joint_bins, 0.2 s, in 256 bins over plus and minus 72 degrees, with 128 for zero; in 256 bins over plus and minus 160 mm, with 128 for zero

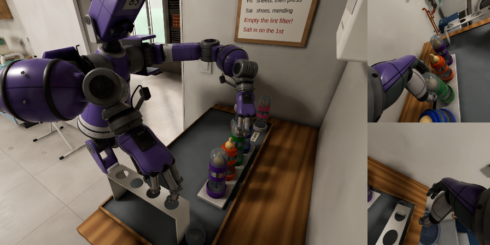R joints 144 65 -120 106 76 -65 54, 528 -317 1144, 0 1 -100, 99 -17 0, 64, tips 15 7 124, 24 86 125, 6 86 126, -10 40 66. L joints 112 39 -95 82 106 -52 -21, 571 96 1060, -1 0 -100, -50 86 0, 54, tips 15 -12 124, 25 -81 125, 6 -81 124, -10 -43 56. Torso joints 487. Base. Camera 733 -527 1477, -47 71 -53, 84 54 -2

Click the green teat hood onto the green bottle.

128 128 128 128 128 128 128 171 128 128 128 128 128 128 128 128 128 128 128 128 128 128 128 128 128 128 128 181 128 133 128 127 123 128 128 122 128 128 129 132 128 128 128 128
